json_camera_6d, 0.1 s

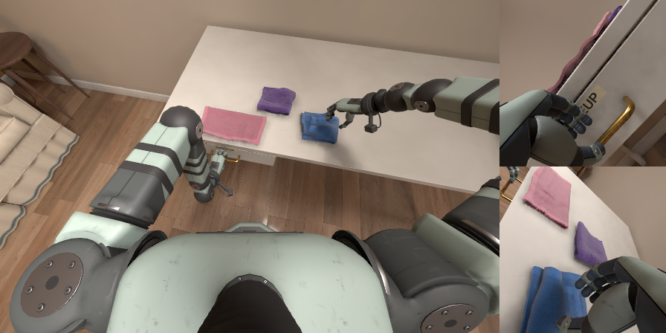R 306 -159 640, -1 40 91, -71 -64 28, 37, tips 13 15 104, 18 64 105, 3 64 105, -10 64 102. L -112 -27 787, 11 -17 98, -17 97 19, 24, tips 13 -22 104, 17 -59 105, 3 -58 105, -11 -60 103. Base. Head 0 66. Camera 1445, 0 -41 -91
{"right": {"position": [0.306, -0.159, 0.640], "rotation": [-0.703, 0.648, -0.293, -0.711, -0.645, 0.280], "gripper": 0.037, "thumb": [0.013, 0.015, 0.104], "index": [0.018, 0.064, 0.105], "middle": [0.003, 0.064, 0.105], "ring": [-0.010, 0.064, 0.102]}, "left": {"position": [-0.112, -0.027, 0.787], "rotation": [0.979, 0.191, -0.078, -0.174, 0.966, 0.189], "gripper": 0.024, "thumb": [0.013, -0.022, 0.104], "index": [0.017, -0.059, 0.105], "middle": [0.003, -0.058, 0.105], "ring": [-0.011, -0.060, 0.103]}, "base": [0.000, 0.000, 0.000], "head": [-0.001, 1.150]}

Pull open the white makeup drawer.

{"right": {"position": [0.306, -0.158, 0.640], "rotation": [-0.703, 0.649, -0.292, -0.711, -0.645, 0.279], "gripper": 0.037, "thumb": [0.013, 0.015, 0.104], "index": [0.018, 0.064, 0.105], "middle": [0.003, 0.064, 0.105], "ring": [-0.010, 0.064, 0.102]}, "left": {"position": [-0.112, -0.027, 0.790], "rotation": [0.979, 0.191, -0.077, -0.174, 0.967, 0.189], "gripper": 0.028, "thumb": [0.013, -0.019, 0.104], "index": [0.017, -0.059, 0.106], "middle": [0.003, -0.059, 0.105], "ring": [-0.011, -0.060, 0.103]}, "base": [0.000, 0.000, 0.000], "head": [-0.001, 1.150]}
